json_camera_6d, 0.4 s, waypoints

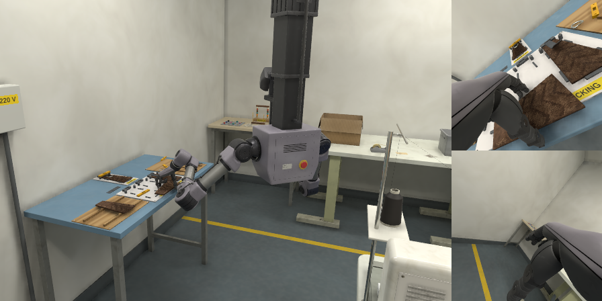R 374 -6 2342, -18 72 67, -31 -69 66, 96, tips 15 -12 123, 26 105 124, 5 106 125, -16 106 122, -40 102 103. L -337 206 1991, -2 96 28, 96 10 -26, 88, tips 15 5 125, 25 -98 126, 5 -98 126, -11 -40 66, -27 -38 60. Base. Camera 773, 1 -96 -28
{"right": {"position": [0.374, -0.006, 2.342], "rotation": [-0.934, 0.089, -0.347, -0.310, -0.687, 0.658], "gripper": 0.096, "thumb": [0.015, -0.012, 0.123], "index": [0.026, 0.105, 0.124], "middle": [0.005, 0.106, 0.125], "ring": [-0.016, 0.106, 0.122], "little": [-0.040, 0.102, 0.103]}, "left": {"position": [-0.337, 0.206, 1.991], "rotation": [0.281, -0.266, 0.922, 0.960, 0.099, -0.264], "gripper": 0.088, "thumb": [0.015, 0.005, 0.125], "index": [0.025, -0.098, 0.126], "middle": [0.005, -0.098, 0.126], "ring": [-0.011, -0.040, 0.066], "little": [-0.027, -0.038, 0.060]}, "base": [0.000, 0.000, 0.000]}

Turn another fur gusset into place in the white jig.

{"right": {"position": [0.374, -0.006, 2.342], "rotation": [-0.934, 0.090, -0.345, -0.311, -0.682, 0.663], "gripper": 0.096, "thumb": [0.015, -0.012, 0.123], "index": [0.026, 0.105, 0.124], "middle": [0.005, 0.106, 0.125], "ring": [-0.016, 0.106, 0.122], "little": [-0.040, 0.102, 0.103]}, "left": {"position": [-0.337, 0.205, 1.990], "rotation": [0.295, -0.262, 0.919, 0.955, 0.096, -0.279], "gripper": 0.077, "thumb": [0.015, -0.001, 0.125], "index": [0.025, -0.092, 0.126], "middle": [0.005, -0.092, 0.126], "ring": [-0.012, -0.040, 0.066], "little": [-0.027, -0.038, 0.059]}, "base": [0.000, 0.000, 0.000]}
